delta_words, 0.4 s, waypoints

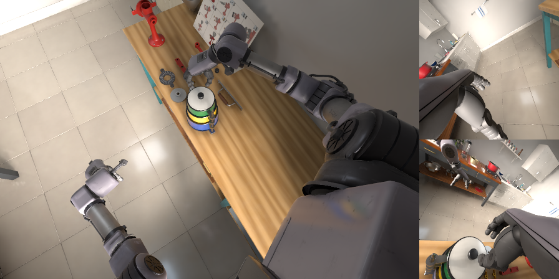R -38 675 464, -2 100 -4, -100 -2 -3, 42, tips 15 18 124, 23 75 126, 5 75 125, -11 40 66, -27 38 59. L -412 848 159, 0 100 0, 84 0 -54, 96, tips 15 12 123, 26 -105 124, 5 -106 125, -16 -106 122, -40 -102 103. Base. Camera 971, 0 94 33, 100 0 0

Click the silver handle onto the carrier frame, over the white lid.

R right 0 open 1t500500500i500500500m500499500r500500500l500500500 L right 0 B507452518
